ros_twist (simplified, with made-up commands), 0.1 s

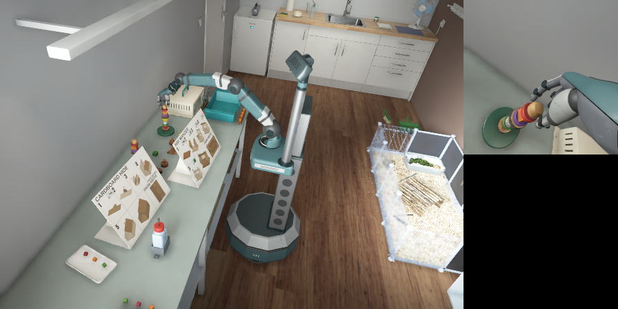R 781 -42 989, 0 1 -100, 100 -9 0, 9, tips -3 29 125, 32 63 125, 7 44 70. Base. Camera -22 1747 2074, 14 -79 -60, -97 -23 8

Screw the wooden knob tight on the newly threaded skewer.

twist: {linear: {x: 0.000, y: 0.000, z: 0.000}, angular: {x: 0.00, y: 0.00, z: 0.00}}
gripper: {position: 0.000}
thumb: {thumb_x: 0.055, thumb_y: 0.057, thumb_z: 0.000}
index: {index_x: -0.030, index_y: -0.049, index_z: -0.009}
middle: {middle_x: 0.000, middle_y: 0.000, middle_z: 0.000}
cmd_vel: {linear: {x: 0.000, y: 0.000}, angular: {z: 0.00}}
